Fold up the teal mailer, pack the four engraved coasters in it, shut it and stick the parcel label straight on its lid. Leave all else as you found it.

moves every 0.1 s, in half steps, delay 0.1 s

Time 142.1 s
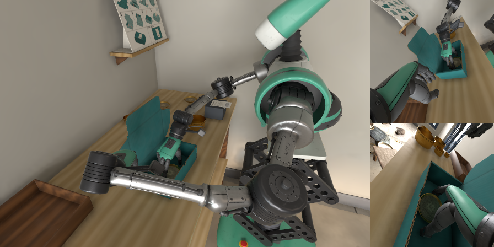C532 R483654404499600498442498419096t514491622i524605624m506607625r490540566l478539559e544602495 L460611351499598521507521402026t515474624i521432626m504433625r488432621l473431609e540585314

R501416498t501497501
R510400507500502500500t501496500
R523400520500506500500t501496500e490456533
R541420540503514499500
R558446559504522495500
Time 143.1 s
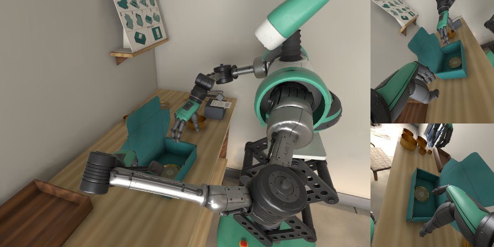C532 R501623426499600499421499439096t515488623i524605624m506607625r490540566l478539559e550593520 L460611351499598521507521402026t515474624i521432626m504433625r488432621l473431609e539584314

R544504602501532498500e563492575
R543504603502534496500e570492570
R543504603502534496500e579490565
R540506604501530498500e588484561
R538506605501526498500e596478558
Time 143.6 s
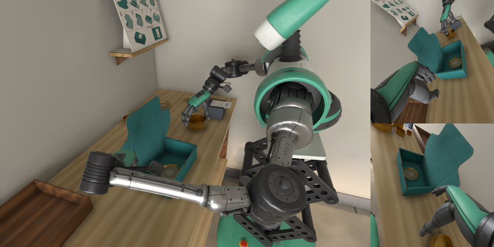C532 R512623454500600499406499466096t515488623i524605624m506607625r490540566l478539559e569591540 L460611351499598521507521402026t515474624i521432626m504433625r488432621l473431609e539584314

R531506606501520498500e603472553
R523504607503516499500e609464546
R520504610501514498500
R517504611501514498500
R521504608501514498500
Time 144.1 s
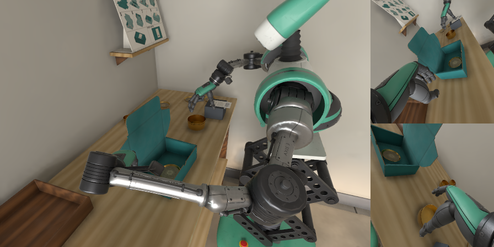C532 R520623483500600499401500484096t515488623i524605624m506607625r490540566l478539559e598583554 L460611351499598521507521402026t515474624i521432626m504433625r488432621l473431609e539585314

R529504605500512500500
R531504604500512500500
R529504605500514500500
R523504607500514500500
R521504608500514500500
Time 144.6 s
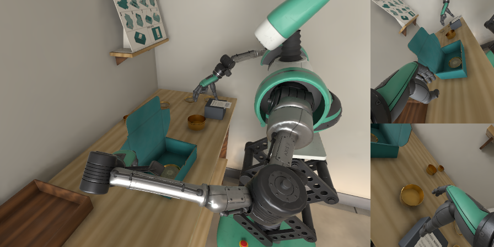C532 R527623512500600499400500496096t515488623i524605624m506607625r490540566l478539559e627569554 L460611351499598521507521402026t515474624i521432626m504433625r488432621l473431609e540585314

R521502608501514498500
R523502609501514498500e543478481
R523502607502514501500
R523502607502514501500
R523504607500512500500
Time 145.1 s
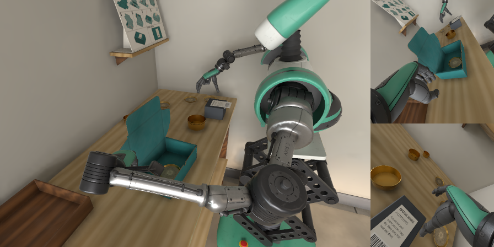C532 R533624542500600500400500509096t515488623i524605624m506607625r490540566l478539559e640561548 L460611351499598521507521402026t515474624i521432626m504433625r488432621l473431609e540584314

R523504609500512500500
R521506608500514500500
R522512606500516500500
R519538585502512501500
R510576547
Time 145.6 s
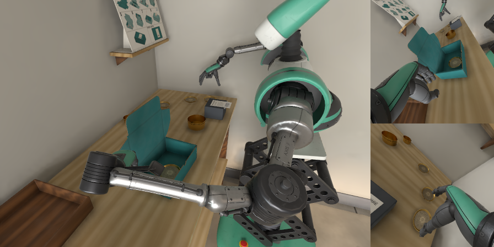C532 R539625571500600499402500521096t515488623i524605624m506607625r490540566l478539559e643559547 L460611351499598521507521402026t515474624i521432626m504433625r488432621l473431609e540584314

R503578517
R500542504
hold
hold
hold
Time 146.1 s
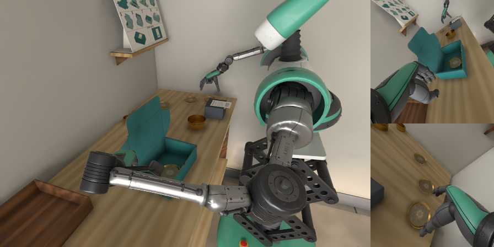C532 R540638578500600500403500523096t515488623i524605624m506607625r490540566l478539559e640561549 L460611351499598521507521402026t515474624i521432626m504433625r488432621l473431609e539584314

hold
R503532499501500503500
R504560500500500504500
R504564500500500504500
R502554501502502505500
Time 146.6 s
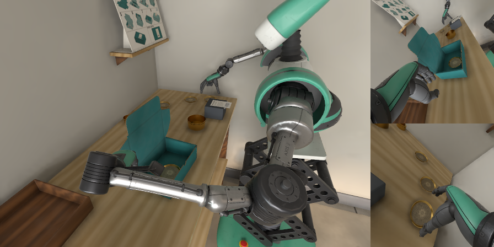C532 R541644577498600500403498523096t515488623i524605624m506607625r490540566l478539559e639562549 L460611351499598521507521402026t515474624i521432626m504433625r488432621l473431609e540584314

R502542501
R500530500
R501526498
R500524500
R500516500
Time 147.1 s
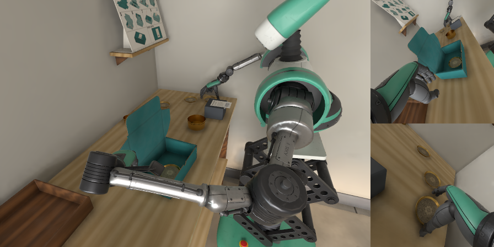C532 R541655577496600501403496524096t515488623i524605624m506607625r490540566l478539559e636565551 L460611351499598521507521402026t515474624i521432626m504433625r488432621l473431609e540584314

hold
Rt501501501
R502508501
Rt501502501
Rt501504501i500493501m500497500
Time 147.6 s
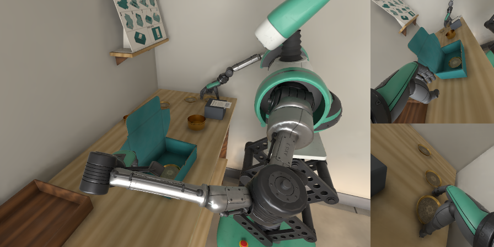C532 R541655578497600501403496524096t515486622i524605624m506607625r490540566l478539559e635565551 L460611351499598521507521402026t515474624i521432626m504433625r488432621l473431609e540584314

R500506500t500509502i500491501m500491500
R500504500t500513502i500492501m500488500
Rt500508502i500495500m500495500
Rm500495500
Rt500501502i500499500m500499500
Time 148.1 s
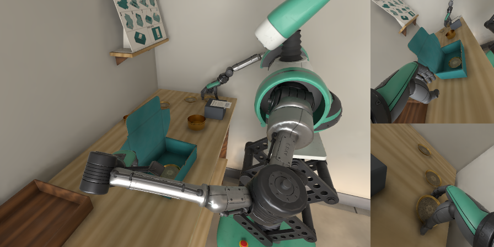C532 R541655578497600501403497524089t515492623i524595625m506597625r490540566l478539559e635565551 L460611351499598521507521402026t515474624i521432626m504433625r488432621l473431609e539584314

Rt500507502i500497501m500497500r500500499l501500499
R500506500t501513503i500494501m500495500r500500497l501500497
Rt501515503m500494500
Rr500500497l501500497
Ri500496500m500496500r500500497l500500498
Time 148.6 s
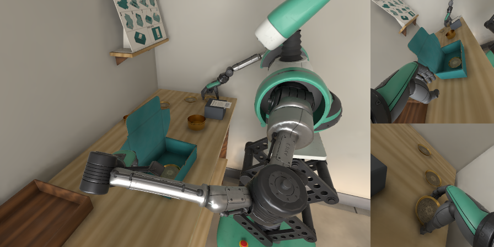C532 R541655578497600501403497524085t514492624i524591626m506593625r491540563l479539557e636565551 L460611351499598521507521402026t515474624i521432626m504433625r488432621l473431609e540584314

Rt501514502l500500498
Rm500496500r499500497l500500498
Ri499496500m500496500l500501498
R497504501t501515502i499495500r500501497l500501498
R497502501
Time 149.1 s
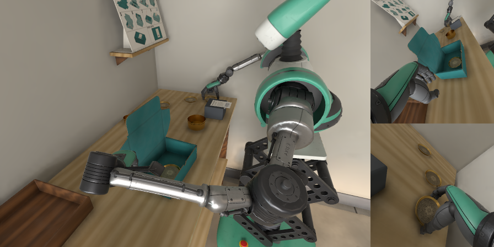C532 R542655578497600501403497524084t514492624i524591626m506592625r490540559l479540553e636565551 L460611351499598521507521402026t515474624i521432626m504433625r488432621l473431609e540584314

R497496501t501515502m500495499l500501498
R498484499r499501499
R500458500
R501434498e527482486
R500414496500498500500t500512502i500493501m500493500r500502499l500501499e530484484
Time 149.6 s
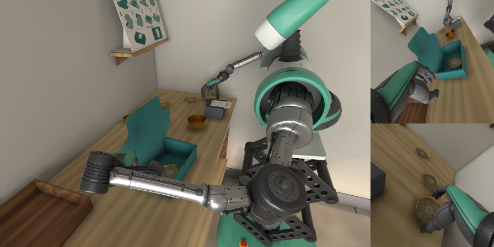C532 R541648578496600501403496524083t515495624i524592625m506593625r490541557l478541551e637563550 L460611351499598521507521402026t515474624i521432626m504433625r488432621l473431609e540584314

R499406488
R492418463498496499500
R486442433499492497500
R481468411501488498500
R479488401500486500500
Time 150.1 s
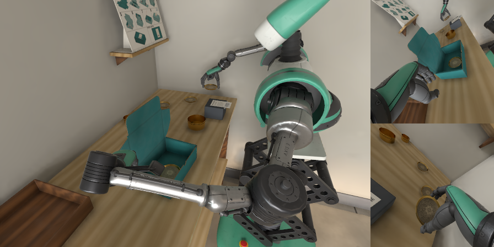C532 R539628567497600501402497520083t515494624i524591626m506593625r490543556l478542550e644559546 L460611351499598521507521402026t515474624i521432626m504433625r488432621l473431609e539585314

R478498398498486499500
R478500400499488497500
R478500398499488497500
R478498398498488499500
R478498398498486499500
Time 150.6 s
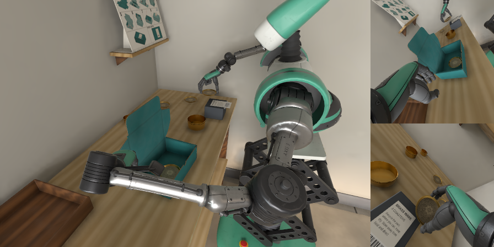C532 R533626540498600501400498508083t515494624i524591626m506592625r490543556l478542550e641559548 L460611351499598521507521402026t515474624i521432626m504433625r488432621l473431609e539585314

R478498398498486499500
R478498400498488499500t499513502i499493500
R478498400500488500500
R475498401501486498500
R469498403501486498500e413554518
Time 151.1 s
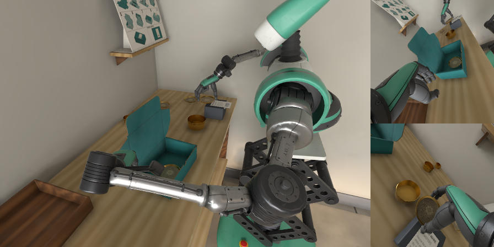C532 R526625510499600500400499495083t514494624i524591625m506592625r490543556l478542550e625571554 L460611351499598521507521402026t515474624i521432626m504433625r488432621l473431609e539585314

R469496403498488499500e404552509
R473496400500488500500e397546501
R481498397500488500500
R484496396500488500500
R486498397498486499500
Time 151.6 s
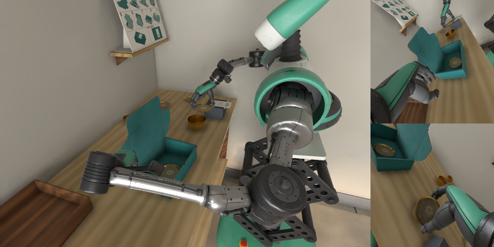C532 R520624485499600500401499485083t514494624i524591625m506592625r490543556l478542550e603582555 L460611351499598521507521402026t515474624i521432626m504433625r488432621l473431609e539584314

R483498398500486500500
R478498400500484500500e393526455
R470498401500480500500e398516448
R465500403500474500500e407512444
R464500405500470500500e418510440
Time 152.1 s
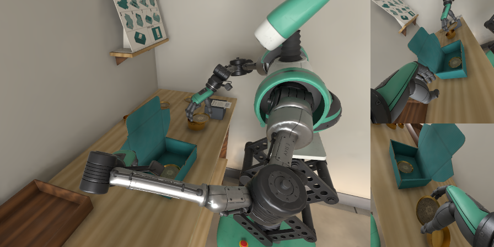C532 R513623457500600500405500469083t514494624i524591625m506592625r490543556l478542550e574591544 L460611351499598520507521402026t515474624i521432626m504433625r488432621l473431609e539585314

R461500406497470501500t501513502e426506437
R460500405497470501500e432502434
R460502405499470502500e438498432
R459500406499470502500
R453506410497468501500
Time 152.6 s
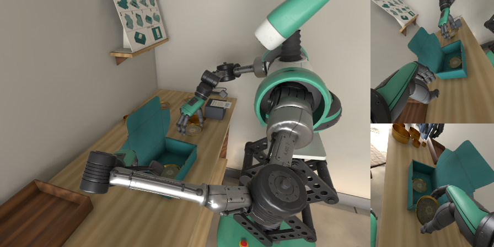C532 R503623431500600501418501443083t514494624i524591625m506592625r490543556l478542550e554592525 L460611351499598520507520402026t515474624i521432626m504433625r488432621l473431609e540584314

R446512414496468503500
R438518421496472505500
R434526430493474505500
R438546441493476505500
R449568455496480505500
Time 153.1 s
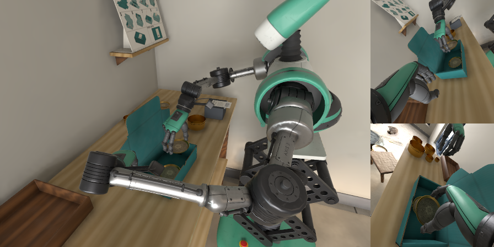C532 R488628409499600498436498423083t514494624i524591625m506592625r490543556l478542550e543593505 L460611351499598521507521402026t515474624i521432626m504433625r488432621l473431609e540584314

R469588476
R487594494496498503500e511532487
R496562503
R499522506
hold
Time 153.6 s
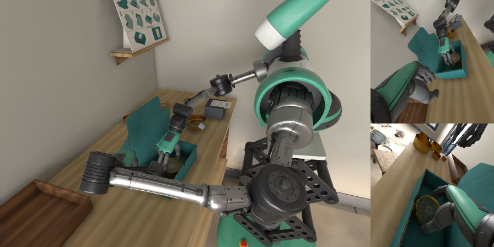C532 R482646404498600497442496419083t514494624i524591625m506592625r490543556l478542550e543599496 L460611351499598521507521402026t515474624i521432626m504433625r488432621l473431609e540584314

hold
R495518496504500497500t501509501i499495500m500496500e494490490
R490532493504500495500t500503501i500498500m500499500e487482480
R492530494t500499500i500501500m500501500e492488485
R496520498t500499500i500501500m500501500e498498495
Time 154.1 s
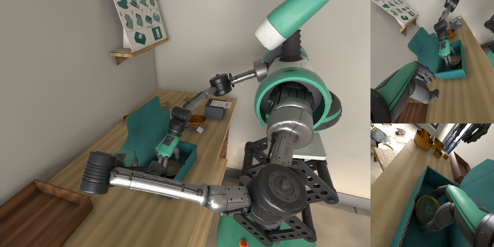C532 R481651403500600499442499419085t514493624i524591625m506593625r490543556l478542550e542598494 L460611351499598521507521402026t515474624i521432626m504433625r488432621l473431609e540584314

R500510500t500499500i500502500m500502500e500502500
Rt500498500i500503500m500503500
Rt500496499i500507500m500507500r500499501l500499501
R500500500i500512499m500511500r500500503l501497503
R500486500t501498499r500499504l500499504
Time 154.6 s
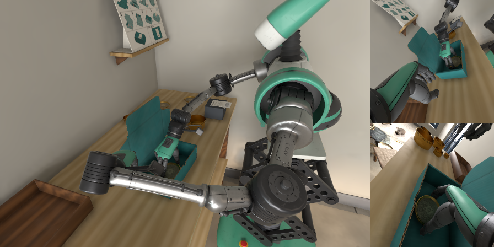C532 R481652403500600499442499419096t514489623i524601625m506601625r490542557l478541552e542598493 L460611351499598521507521402026t515474624i521432626m504433625r488432621l473431609e539584314

R502468501r500497504l501498504
R502444501m500502500r500498505l501499505
R500424500r500500504e493476505
R500414500r500500504l500500503
R506416505502502501500l500500502
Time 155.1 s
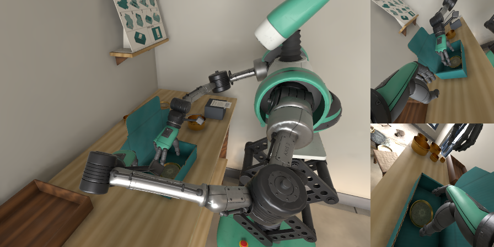C532 R481635403499600498442498419096t515488623i524606624m506606625r490541564l479539558e540592495 L460611351499598521507521402026t515474624i521432626m504433625r488432621l473431609e540584314

R533438532503512499500
R561464558501522498500r500500501
R573478573501526498500
R572484580502526496500
R565490585502524496500e539494584
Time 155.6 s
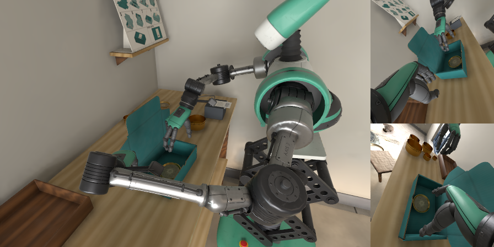C532 R493624416499600499429499429096t515488623i524606624m506606625r490540566l479539559e543590508 L460611351499598521507521402026t515474624i521432626m504433625r488432621l473431609e539584314

R555496592501522498500
R548502597501520498500
R546504598502520496500
R543504599502520496500
R542504601501520498500e579488570
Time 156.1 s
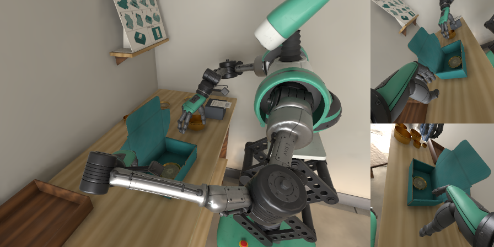C532 R508623444499600499415499447096t515488623i524606624m506606625r490540566l479539559e562590535 L460611351499598521507521402026t515474624i521432626m504433625r488432621l473431609e539585314

R539506602501520498500e587482567
R535504602501520498500e593480561
R523506604501516498500e595478551
R511506605501512498500e595476542
R499504606501510498500e589470532
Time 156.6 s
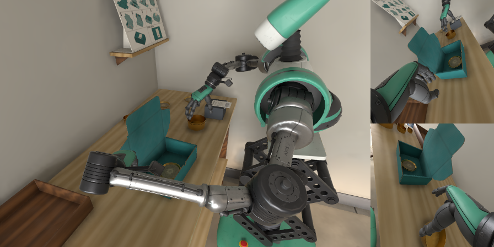C532 R515623469499600499408499460096t515488623i524606624m506606625r490540566l479539559e582586549 L460611351499598521507521402026t515474624i521432626m504433625r488432621l473431609e539584314

R495504606501508498500
R492502607500508500500
R492504607500508500500
R490504607502508501500
R490504607502508501500
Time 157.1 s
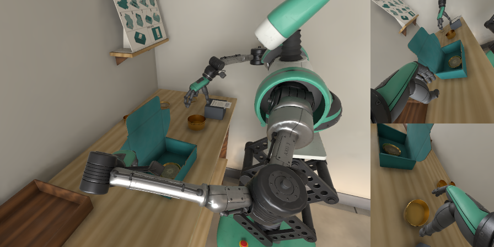C532 R513623501500600500405500468096t515488623i524606624m506606625r490540566l479539559e608578555 L460611351499598521507521402026t515474624i521432626m504433625r488432621l473431609e540584314

R492502607500508500500
R493502606500510500500
R493502606500510500500
R492502607500508500500
R490502607500508500500
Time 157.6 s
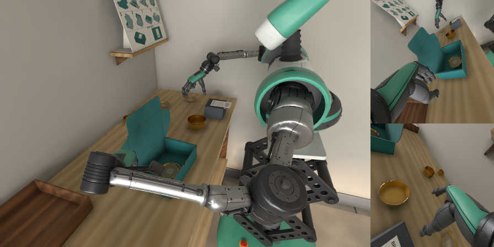C532 R511624530500600499403500476096t515488623i524606624m506606625r490540566l479539559e617574555 L460611351499598521507521402026t515474624i521432626m504433625r488432621l473431609e540584314

R490504607502508501500
R492504607502508501500
R492502607500510500500
R493502606500510500500
R491504605502508501500
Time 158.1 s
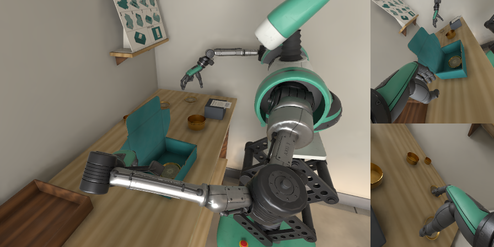C532 R509624557500600499401500483096t515488623i524606624m506606625r490540566l479539559e616574555 L460611351499598521507521402026t515474624i521432626m504433625r488432621l473431609e540584314

R491510605502508501500e472504502
R493522597502508501500
R495554564502506501500
R497584530
R500564509
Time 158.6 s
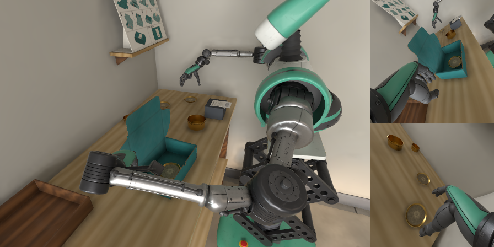C532 R507635580500600499401500489096t515488623i524606624m506606625r490540566l479539559e609578555 L460611351499598521507521402026t515474624i521432626m504433625r488432621l473431609e540584314

hold
R501502498
hold
hold
hold
hold
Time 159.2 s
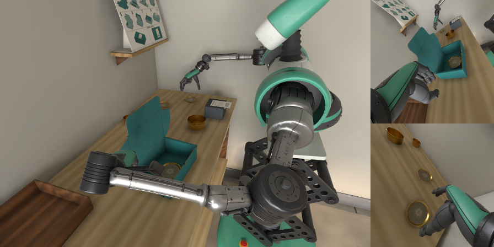C532 R507638580500600500401500489096t515488623i524606624m506606625r490540566l479539559e609579555 L460611351499598521507521402026t515474624i521432626m504433625r488432621l473431609e540584314

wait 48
R500530496
R497558492
R497566492499500502500
R498556495
R501542498
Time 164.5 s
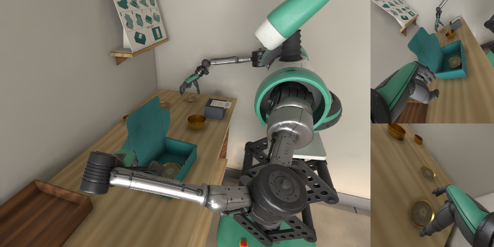C532 R507647578499600500401499489096t515488623i524606624m506606625r490540566l479539559e607582555 L460611351499598521507521402026t515474624i521432626m504433625r488432621l473431609e540584314

R501532498
R501526498
R500524500
R500516500
hold
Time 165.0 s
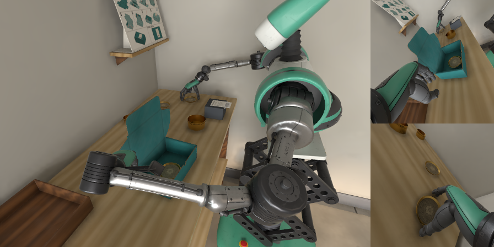C532 R507655578499600500401499489096t515488623i524606624m506606625r490540566l479539559e606585554 L460611351499598521507521402026t515474624i521432626m504433625r488432621l473431609e540584314

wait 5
Rt500501500
hold
hold
Rt500510503i500497501m500496500
R500506500t500512502i500491501m500491500
R500504500i500493501m500487500
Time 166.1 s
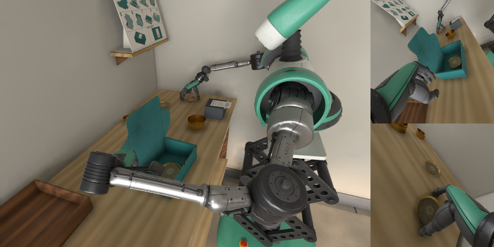C532 R507655578499600500401499489096t515489623i524604625m506605625r490540566l479539559e606585554 L460611351499598521507521402026t515474624i521432626m504433625r488432621l473431609e540584314

Ri500495500m500494500
Ri500496500m500496500
Rt500507501i500498500
Rt500511502i500497501m500496501r500500497l500501498
Rt501515502i500497501m500495501l501500497
Ri500496501r500500497l501501497
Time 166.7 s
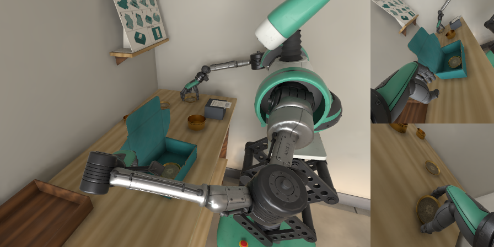C532 R507655578499600500401499489084t515496624i524595626m506596625r490540564l478539558e606585554 L460611351499598521507521402026t515474624i521432626m504433625r488432621l473431609e540584314

Rm500495500r500500497l501501498
Rr500500497l501500498
Rr500500497l500500498
Rm500495500r500500497l500500498
hold
Rr500501497l500501498
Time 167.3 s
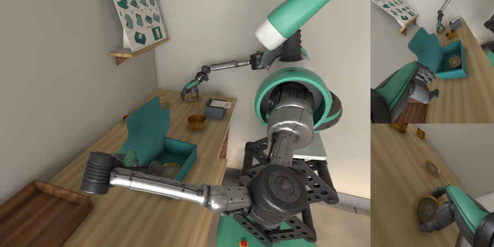C532 R507655578499600500401499489083t515497624i524595626m506595626r490540559l479540554e606585554 L460611351499598521507521402026t515474624i521432626m504433625r488432621l473431609e540584314

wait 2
R500506500r499501499l500501499
R500502500
R500496500
R498486499r500502499l500500499
R500458500
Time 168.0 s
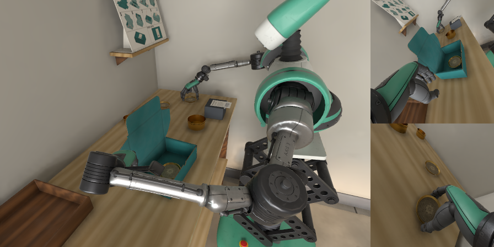C532 R507654578499600500401499489083t515498625i524595626m506596626r490542556l478542551e606584554 L460611351499598521507521402026t515474624i521432626m504433625r488432621l473431609e540584314

R501432498
R502410496
R502402487
R505418458500498500500
R507442426500494500500
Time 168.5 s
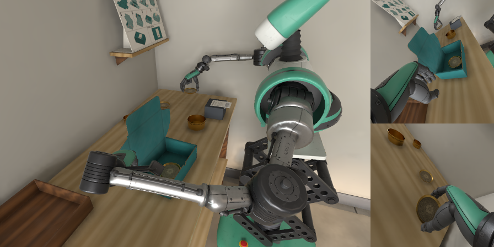C532 R507633576498600500401498489083t515498625i524595626m506596626r490543556l478542551e612577555 L460611351499598521507521402026t515474624i521432626m504433625r488432621l473431609e540584314

R509468404498492499500
R509488395499490497500
R509498391499490497500
R509498391498492499500
R509498391500492500500
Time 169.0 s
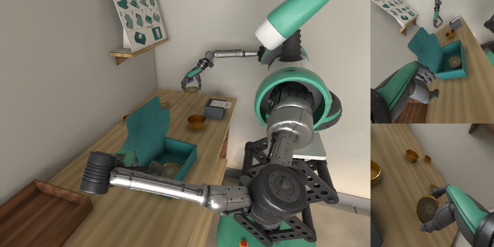C532 R509627549499600500402499481083t515498625i524595626m506596626r490543556l478542551e617575555 L460611351499598521507521402026t515474624i521432626m504433625r488432621l473431609e540584314

R509498391500490500500t499512501i499495501m500494500e499492502
R509498391498490499500
R510496393498492499500
R511498392499492497500
R509498391498490499500
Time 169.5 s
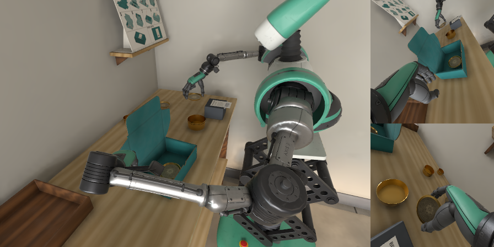C532 R512625520499600500403499474083t515498625i523595626m506596626r490543556l478542551e614575555 L460611351499598521507521402026t515474624i521432626m504433625r488432621l473431609e539584314

R509498391498490499500
R510498393500492500500
R510496393500492500500
R508498393498490499500
R508498393498490499500
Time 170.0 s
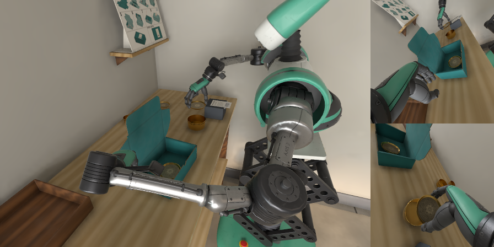C532 R514624490500600500406500466083t514498625i523595626m506596626r490543556l478542551e599581554 L460611351499598521507521402026t515474624i521432626m504433625r488432621l473431609e540584314

R508498393501490498500e415522479
R503496393500490500500e405520467
R494498393500490500500e400522458
R482500396500486500500e398522448
R470498397500482500500e402514441
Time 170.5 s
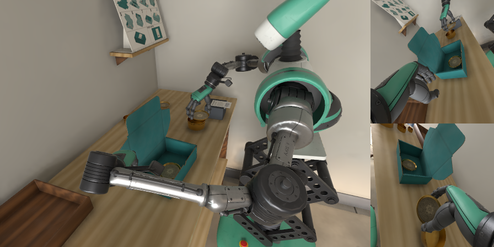C532 R515623463500600500409500458083t514498625i523595626m506596626r490543556l478542551e580587547 L460611351499598520507521402026t515474624i521432626m504433625r488432621l473431609e540584314

R463500398500478500500
R460500400499478502500
R459502402499480502500
R456502403497480501500
R452504403497478501500e441494420
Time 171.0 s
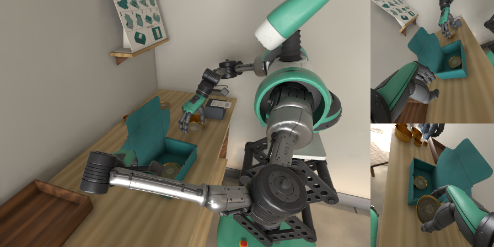C532 R505623436501600501418501442083t514498625i523595626m506596626r490543556l478542551e555590528 L460611351499598520507521402026t515474624i521432626m504433625r488432621l473431609e540584314

R445508407499478502500e448492419
R437514416498476504500e457496419
R431524422496474503500e465502421
R430540433496474503500e475508423
R439558443496478503500t501511501i500495500e481502433
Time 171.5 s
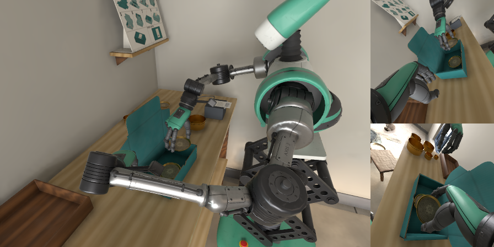C532 R490626411501600501433501425083t514498625i523595626m506596626r490543556l478542551e542589505 L460611351499598521507521402026t515474624i521432626m504433625r488432621l473431609e540584314

R460580467496488503500e493506459
R480592490e504522482
R495564502
R500526504
hold
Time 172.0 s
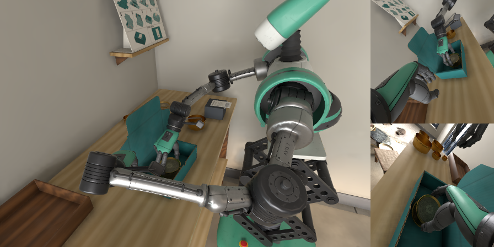C532 R481644402500600500442500419083t515498625i524595626m506596626r490543556l478542551e540593494 L460611351499598521507521402026t515474624i521432626m504433625r488432621l473431609e540584314

R499502502499500502500
R499504502t500509501i500496501m500495500
R501518503t500503500i500499500m500498500
R501530503t500499500i500501500m500501500
R502528501t500499500i500501500m500501500
